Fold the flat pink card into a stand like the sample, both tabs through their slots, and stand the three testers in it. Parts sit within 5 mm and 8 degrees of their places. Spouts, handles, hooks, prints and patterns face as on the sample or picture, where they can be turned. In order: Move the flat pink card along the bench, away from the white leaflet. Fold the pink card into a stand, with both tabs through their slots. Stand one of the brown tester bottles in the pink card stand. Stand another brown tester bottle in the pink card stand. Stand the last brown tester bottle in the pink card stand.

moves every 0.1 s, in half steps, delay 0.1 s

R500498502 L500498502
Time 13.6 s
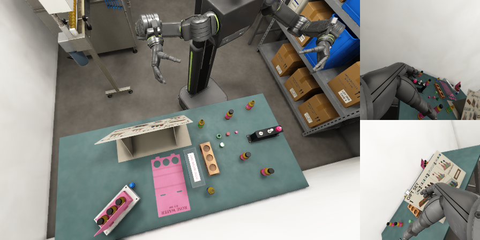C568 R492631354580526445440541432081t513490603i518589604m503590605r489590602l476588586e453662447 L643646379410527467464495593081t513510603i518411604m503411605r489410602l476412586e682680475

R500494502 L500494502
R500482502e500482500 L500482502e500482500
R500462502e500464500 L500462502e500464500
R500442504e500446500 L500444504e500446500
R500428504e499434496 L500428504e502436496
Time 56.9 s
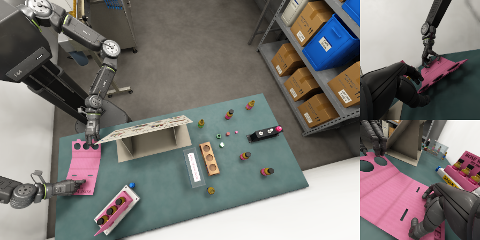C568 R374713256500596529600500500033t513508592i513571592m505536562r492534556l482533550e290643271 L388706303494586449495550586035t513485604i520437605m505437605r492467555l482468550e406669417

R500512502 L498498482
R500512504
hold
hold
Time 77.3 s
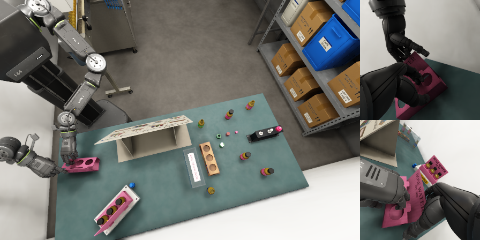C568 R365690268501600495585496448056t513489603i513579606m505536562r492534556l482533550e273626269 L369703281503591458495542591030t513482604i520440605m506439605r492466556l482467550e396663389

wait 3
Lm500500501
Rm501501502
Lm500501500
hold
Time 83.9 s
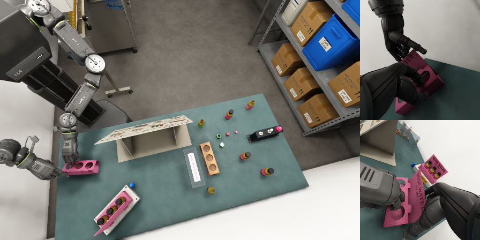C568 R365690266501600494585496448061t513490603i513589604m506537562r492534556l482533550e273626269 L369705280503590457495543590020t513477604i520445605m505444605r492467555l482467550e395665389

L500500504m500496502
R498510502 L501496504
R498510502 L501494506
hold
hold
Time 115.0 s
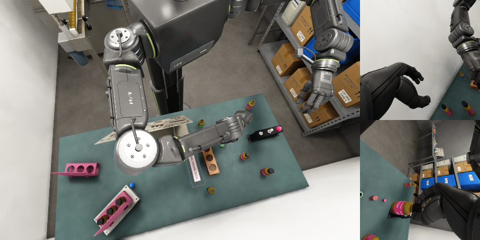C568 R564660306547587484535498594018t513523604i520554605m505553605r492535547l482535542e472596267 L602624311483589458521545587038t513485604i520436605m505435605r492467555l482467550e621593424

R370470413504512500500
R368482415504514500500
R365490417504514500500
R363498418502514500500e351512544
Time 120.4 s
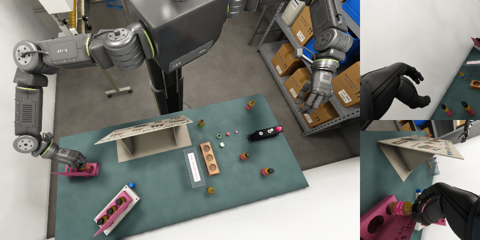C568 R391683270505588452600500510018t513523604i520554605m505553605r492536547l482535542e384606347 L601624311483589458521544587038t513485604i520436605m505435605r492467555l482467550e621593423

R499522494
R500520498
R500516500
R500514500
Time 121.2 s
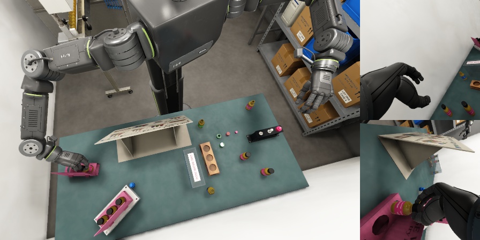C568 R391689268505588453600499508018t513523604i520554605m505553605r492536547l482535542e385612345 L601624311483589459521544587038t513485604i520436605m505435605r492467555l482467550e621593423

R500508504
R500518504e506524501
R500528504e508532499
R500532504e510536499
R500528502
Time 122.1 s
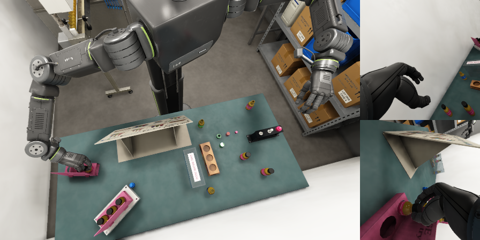C568 R391695269505588453600499508018t513523604i520554605m505553605r492536547l482535542e387618344 L601624311483589459521544587038t513485604i520436605m505435605r492467555l482467550e621593423

hold
hold
Rt501506499i500497499m500497499
Rt500502500i500499500m500499500
Rt500499500i500501500m500501500
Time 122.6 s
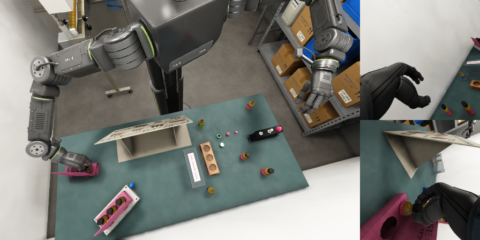C568 R391696269505588453600499508018t513523604i520553605m505553605r492536547l482535542e387618344 L602624311483589458521544587038t513485604i520436605m505435605r492467555l482467550e621593423

Rt500499500i500502500m500502500
Rt500498500i500502500m500502500
Rt500498500i500503500m500503500
hold
Ri500503500m500503500r500500501l500500501
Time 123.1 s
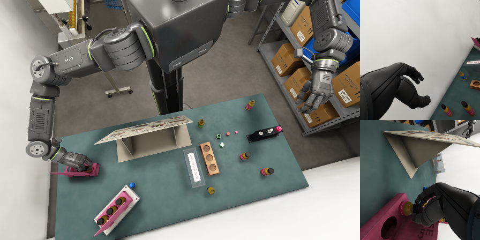C568 R391696269505588453600499508023t512520604i520556605m505556605r492536547l482535542e387619344 L601624311483589459521544587038t513485604i520436605m505435605r492467555l482467550e621593423

R500496502r500498503l501498502
R500480502r500499505l500499503
R500460502m500501500r500499503l501499505
R503430504504504500500r500500502l500499504
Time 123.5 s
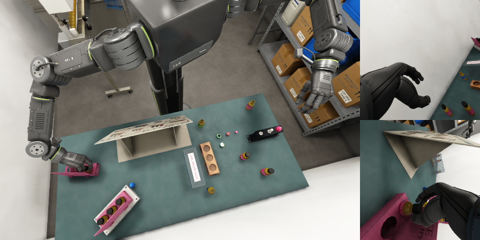C568 R391695269505588453600499508026t512519604i520559605m505558605r492534550l482534544e387618344 L601624311483589458521544587038t513485604i520436605m505435605r492467555l482467550e621593423

R514406504506510503500r500500502
R535386496511518505500l500499502
R558378487517526508500
R584380474521530511500r500500502
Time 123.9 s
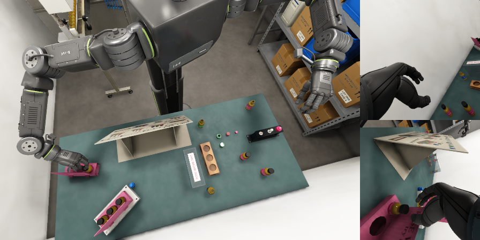C568 R392683269502589455600500504027t512519604i520559605m505559605r492534553l482533548e385610348 L601624311483589459521544587038t513485604i520436605m505435605r492467555l482467550e621593423

R603388467521534511500l500500501e491380475 Le498500500
R621406465519532510500r500500502
R635422467517528508500
R646440474513524506500
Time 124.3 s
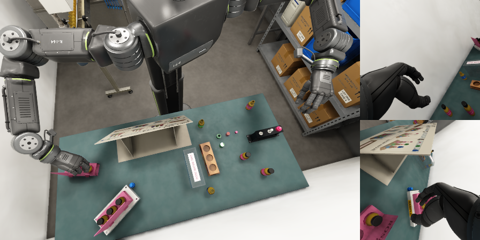C568 R404666265489594466599507488027t512519604i520559605m505559605r492534554l482532550e383592347 L601624311483589459521544587038t513485604i520436605m505435605r492467555l482467550e621593423

R652452479510518503500
R655466485508514501500
R657476489504510500500
R658484494502508498500
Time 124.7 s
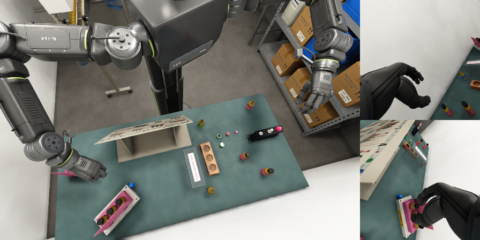C568 R423658261482595474597512478027t512519604i520559605m505559605r492534555l482532550e385580335 L602624311483589459521544587038t513485604i520436605m505435605r492467555l482467550e621593423

R658490498
R657494500
R655498501
R655502501
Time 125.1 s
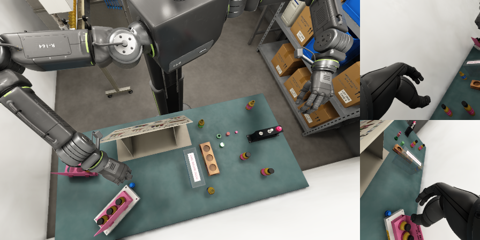C568 R450656259480595476596514475027t512519604i520559605m505559605r492534555l482532550e388578320 L602624311483589459521544587038t513485604i520436605m505435605r492467555l482467550e621593423

R655504501496500498500
R655508503494498497500
R655510505
R654514507494496497500
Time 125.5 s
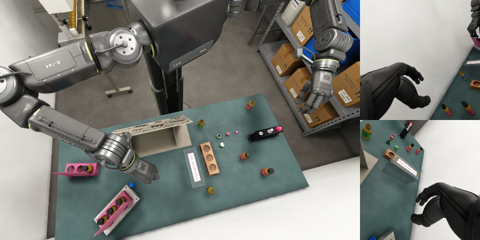C568 R473657259481595476596513475027t512519604i520559605m505559605r492534555l482532550e395589303 L602624311483589459521544587038t513485604i520436605m505435605r492467555l482467550e621593423

R654514507493494495500
R652516509493494495500
R652518511493492495500
R652520511492492497500e632578426
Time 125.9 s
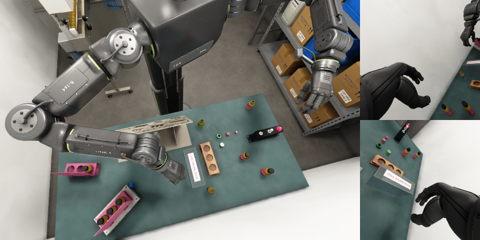C568 R497659259482595473597511477027t512519604i520559605m505559605r492534555l482532550e409603287 L602624311483589459521544587038t513485604i520436605m505435605r492467555l482467550e621593423

R652524513492492497500e639570437
R652524513490490497500
R652526513491490495500
R650528513491490495500
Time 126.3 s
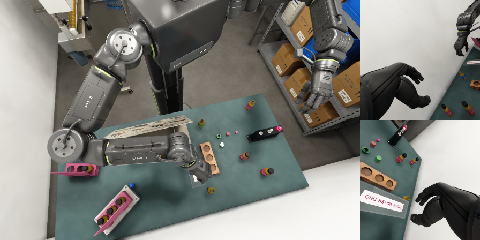C568 R520663260485594469598509481027t512519604i520559605m505559605r492534555l482532550e429615276 L602624311483589458521544587038t513485604i520436605m505435605r492467555l482467550e621593423

R648530512491490495500
R647530514491488495500
R647532514491488495500
R647532514490488497500e640526511
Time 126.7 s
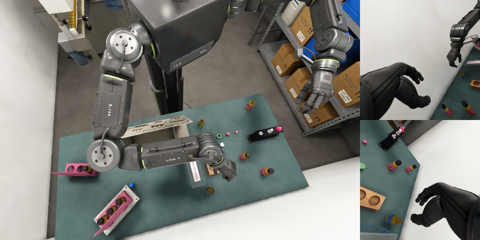C568 R543667261489592464599506485027t512519604i520559605m505559605r492534555l482532550e450623273 L602624311483589458521544587038t513485604i520436605m505435605r492467555l482467550e621593424

R647534514490488497500e639520519
R646534512491488495500e638516527
R645536514491488495500e636514539
R643538514489488495500
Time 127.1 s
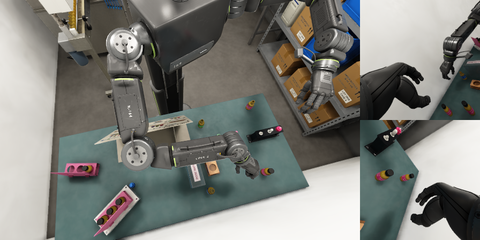C568 R566672262492591459599504491027t512519604i520559605m505559605r492534555l482532550e472627275 L602624311483589459521544587038t513485604i520436605m505435605r492467555l482467550e621593424

R643540514489486495500
R637544515489486495500
R629548516489486495500
R605548515491488495500e615492577
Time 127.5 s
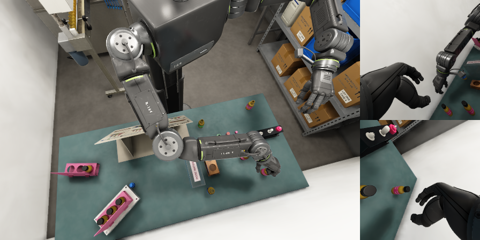C568 R589678264497589454600502497027t512519604i520559605m505559605r492534555l482532550e493628283 L602624311483589458521544587038t513485604i520436605m505435605r492467555l482467550e621593424

R577544514e590488568
R543532507494494497500e561488546
R520522502
hold
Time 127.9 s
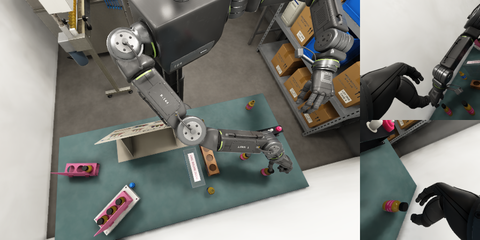C568 R603684266500587451600501501027t512519604i520559605m505559605r492534555l482532550e508627293 L602624312483589458521544587038t513485604i520436605m505435605r492467555l482467550e621593424

hold
hold
hold
hold
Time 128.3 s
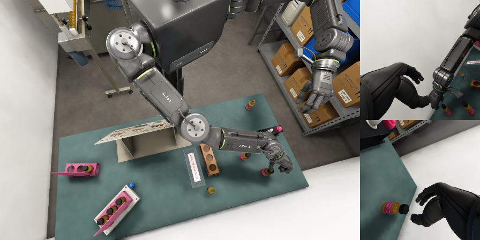C568 R605686266501587450600500503027t512519604i520559605m505559605r492534555l482532550e510627295 L602624311483589458521544587038t513485604i520436605m505435605r492467555l482467550e621593423

hold
hold
R492498499
R490498499
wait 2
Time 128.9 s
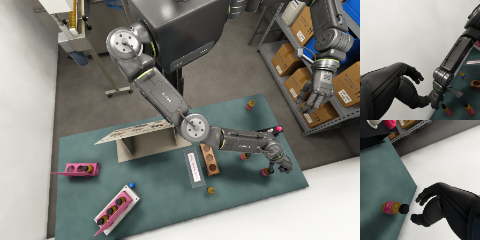C568 R605686266501587450600500503027t512519604i520559605m505559605r492534555l482532550e510627294 L602624311483589458521544587038t513485604i520436605m505435605r492467555l482467550e621593424

hold
hold
R494512499t500497500i500503500m500503500
R494524497
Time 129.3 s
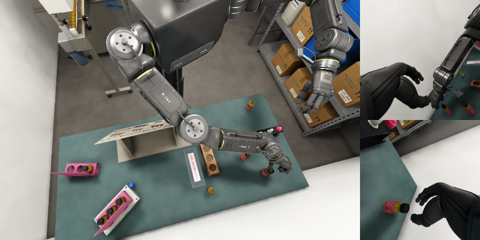C568 R605686266501587450600500503027t512519604i520559605m505559605r492534555l482532550e509627294 L602624311483589458521544587038t513485604i520436605m505435605r492467555l482467550e621593424

R494536497
R494538499
R496538501
R496534501
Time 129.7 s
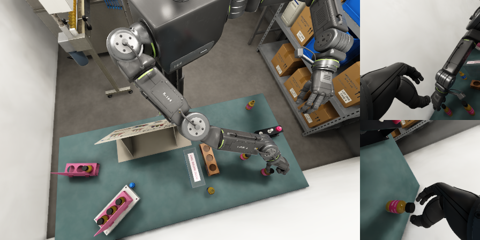C568 R604691265501587450600500503032t512517604i520562605m506562605r492534555l482532550e510629296 L602624311483589458521544587038t513485604i520436605m505435605r492467555l482467550e621593424

R494524501
hold
hold
hold
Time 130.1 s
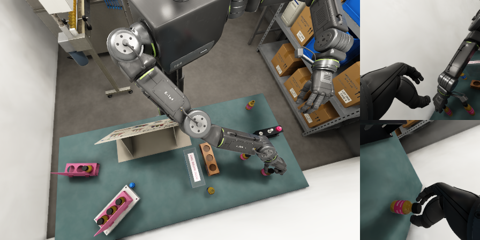C568 R604696265501587450600500503033t512517604i520562605m506562605r492534555l482532550e512630299 L602624311483589458521544587038t513485604i520436605m505435605r492467555l482467550e621593424

hold
Rt501503500i500497500m500498500
Rt501505500i500495500m500495500
Ri500495500
Rt500504500i500495500m500495500
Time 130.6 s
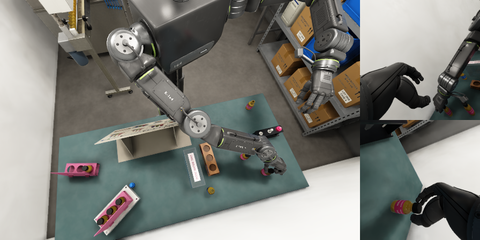C568 R604696265501587450600500503029t513519604i520559605m506560605r492534555l482532550e512630299 L602624311483589458521544587038t513485604i520436605m505435605r492467555l482467550e621593423

Rt500504500m500496500
Rt500499500i500499500m499500500
Rt500504499i500497499m500499499
Rt500506499i499496499m500498499r500500497l501501498
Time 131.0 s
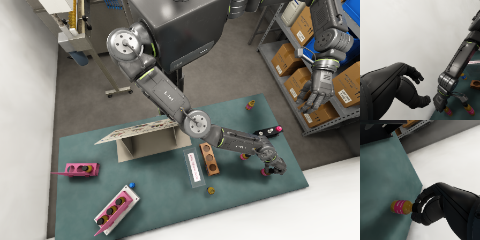C568 R604696265501587450600500503021t513522604i520556606m505556605r492534555l482532550e512630299 L602624311483589458521544587038t513485604i520436605m505435605r492467555l482467550e621593424

R494494501t500505499i500497499
R486474500
R472450500i500496499r500500498l500500498
R448420497t501505499r500500498l500500498
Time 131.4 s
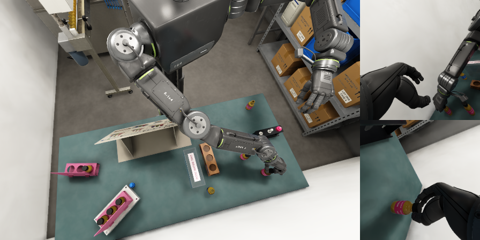C568 R604695265501587450600500503019t512523604i520555605m505554604r492534553l482533548e511630298 L602624311483589458521544587038t513485604i520436605m505435605r492467555l482467550e621593424

R422400496m500498500r500500498e403472403
R400390495t501506499i499496499r500501498l500501498e385466401
R382392495502498498500t501507498m500497499e377462406
R370402496t501508498i499495499r500501498l500501498
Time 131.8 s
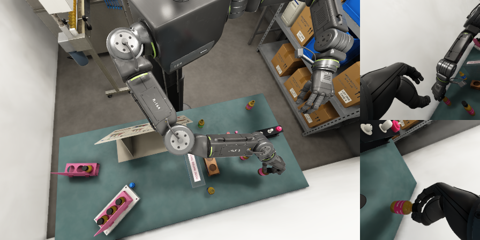C568 R593680264502586450600500503018t513523604i520555605m505554605r492535550l482534545e498627285 L602624311483589458521544587038t513485604i520436605m505435605r492467555l482467550e621593424

R362412495i499494499m500497499r499501498
R354422494502498500500l500501498
R348432491r500501498
R344442490502498502500
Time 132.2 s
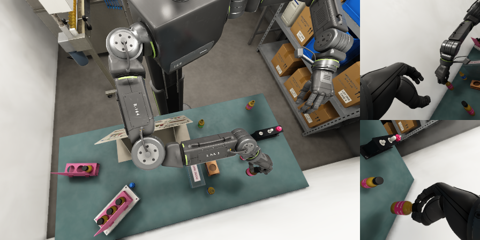C568 R573667264503587450600498504018t513524604i520554606m505554605r491536548l482535543e477623274 L602624311483589458521545587038t513485604i520436605m505435605r492467555l482467550e621593424

R342452490504498502500e349456479
R340460492504498502500
R338466492504498500500
R338470492
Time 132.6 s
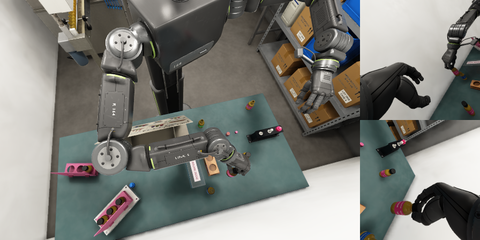C568 R550660262504587451600499505018t513524604i520554606m505554605r492536547l482535543e454617270 L602624311483589458521545587038t513485604i520436605m505435605r492467555l482467550e621594424

R338474492502498500500
R338478492502498500500
R338480492
R338480492502498500500
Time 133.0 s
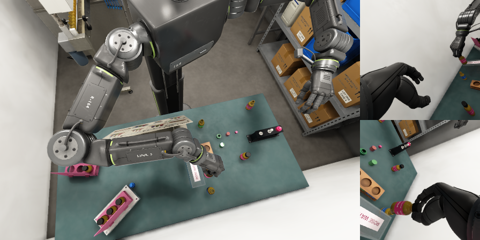C568 R525656261505588452600498506018t513524604i520554606m506554605r492536547l482535543e429610275 L602624311483589458521544587038t513485604i520436605m505435605r492467555l482467550e621594424

R338480494502498502500
R338480494502496502500
R337482496
R337484496502498500500
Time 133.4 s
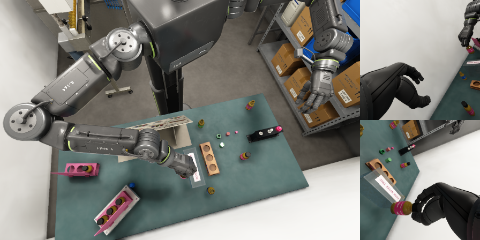C568 R501653260505588453600499508018t513524604i520554606m506554605r492536547l482535543e407600288 L602624311483589458521544587038t513485604i520436605m505435605r492467555l482467550e621594423

R337484496502498500500e409424634
R335486497e426430636
R335486495502498500500e439440635
R335488497e451458633
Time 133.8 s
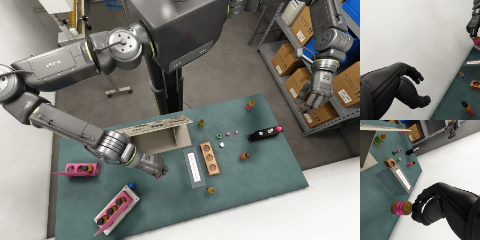C568 R477652260506589454600499510018t513524604i520554606m506554605r492536547l482535543e392589308 L601624311483589458521544587038t513485604i520436605m505435605r492467555l482467550e621593423

R335488499e461482630
R337490502
R336494506500498498500
R338496510
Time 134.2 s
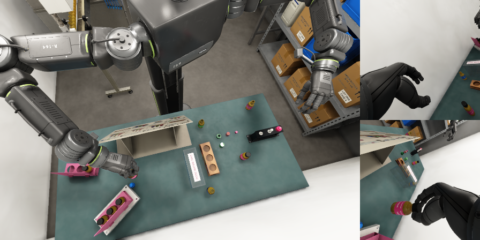C568 R452650260506589455599499510018t513524604i520554606m506554605r492536547l482535543e385584328 L602624311483589459521544587038t513485604i520436605m505435605r492467555l482467550e621594423

R337500514500496498500
R338506518
R338510522
R339516526500498502500
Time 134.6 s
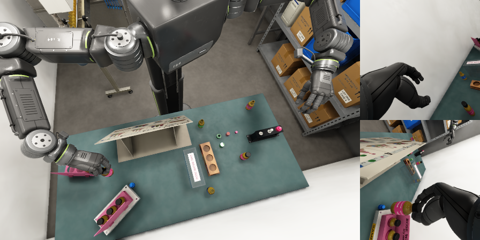C568 R428650262508589455599498512018t513524604i520554606m506554605r492536547l482535543e383589343 L601624311483589458521544587038t513485604i520436605m505435605r492467555l482467550e621594423

R341520532498498502500
R344530541498498502500
R349542548498498502500
R359560549498498502500
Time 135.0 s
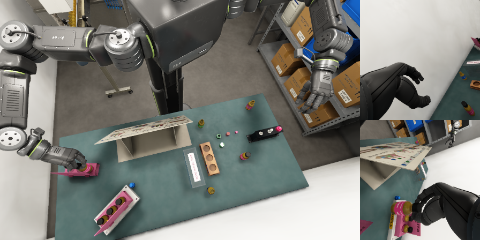C568 R405654267508588454599498514018t513524604i520554606m506554605r492536547l482535543e383594351 L601624311483589458521544587038t513485604i520436605m505435605r492467555l482467550e621594423

R369580544498498504500
R388602526498498504500
R408618507498498504500
R435620488e506564436
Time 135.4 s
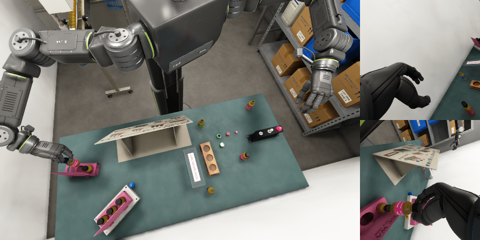C568 R388664273509588453599498515018t513524604i520554606m506554605r492536547l482535543e384601353 L601624311483589458521544587038t513485604i520436605m505435605r492467555l482467550e621594423

R457610476e509558431
R474584479e509544445
R486558486e507532461
R495534495e505518478
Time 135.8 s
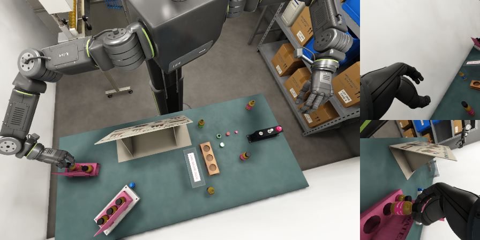C568 R379682270509587452599499516018t513524604i520554606m506554605r492536547l482535543e385610343 L601624311483589459521544587038t513485604i520436605m505435605r492467555l482467550e621593423

R498518500
Rt502506499i499495499
Rt502504499i499496499r499500501l500500501
Rl500499501
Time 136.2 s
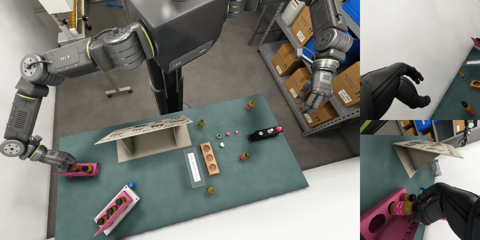C568 R379686269508588452599500515018t513523604i520554606m505553605r492536547l482535543e385613340 L601624311483589458521544587038t513485604i520436605m505435605r492467555l482467550e621593423

Rt501505499r500499502
Rt500506499m500499499
hold
hold
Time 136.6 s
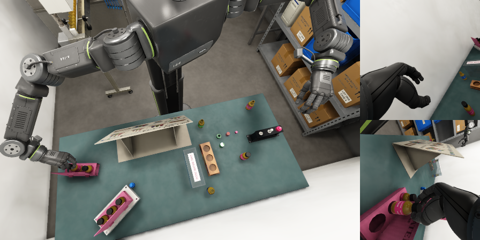C568 R379686269508588452599500515018t514523604i520554606m505553604r492535549l482534544e385613340 L601624311483589459521544587038t513485604i520436605m505435605r492467555l482467550e621593423

hold
R502498502
R504498502
hold
R504498502
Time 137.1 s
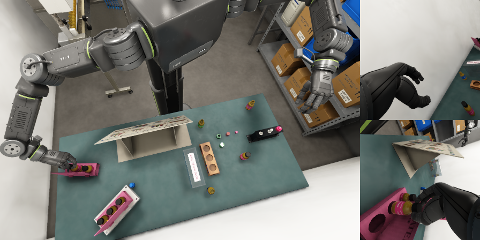C568 R379686269508588452599500515018t513523604i520554606m505553604r492535549l482534544e385613340 L601624311483589459521544587038t513485604i520436605m505435605r492467555l482467550e621593423

hold
hold
hold
R498504498506502501500
R497508496512502503500
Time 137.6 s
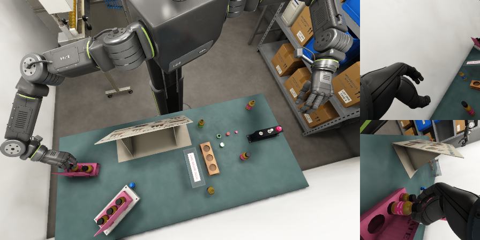C568 R379686269508588452599500515018t513523604i520554606m505553604r492535549l482534544e385613341 L601624311483589458521544587038t513485604i520436605m505435605r492467555l482467550e621593423

R497510494512502503500
R499512496510502503500
R500512500t499505499i500496499l501500501
R500512502
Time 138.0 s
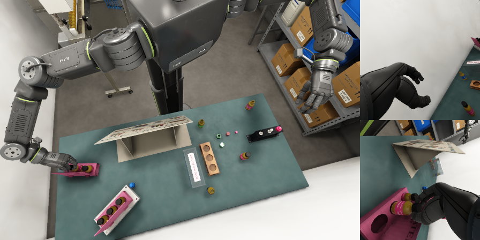C568 R379687268506590457599500514018t513523604i520554606m505553604r492535549l482534544e385612338 L601624311483589459521544587038t513485604i520436605m505435605r492467555l482467550e621593423

hold
R502504502
hold
hold
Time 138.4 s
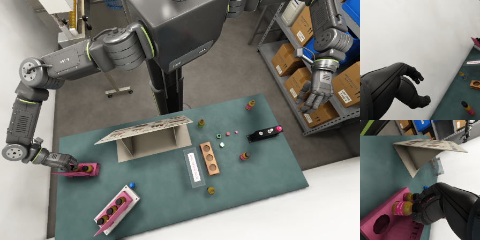C568 R379689269506591458599500514018t512523604i520554606m506553604r492535549l482534545e386613337 L601624311483589458521544587038t513485604i520436605m505435605r492467555l482467550e621593423

hold
R500508502500506498500t502506499
R500518502502510498500
R500528502502512498500
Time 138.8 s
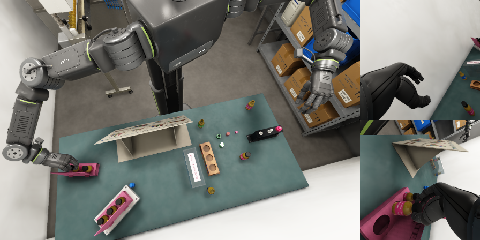C568 R379689268505591458599500514018t512523604i520554606m506553604r492535549l482534545e386613337 L601624311483589459521544587038t513485604i520436605m505435605r492467555l482467550e621593423

R502532502
R502528500e508528497
R502522502e508528499
R500514502
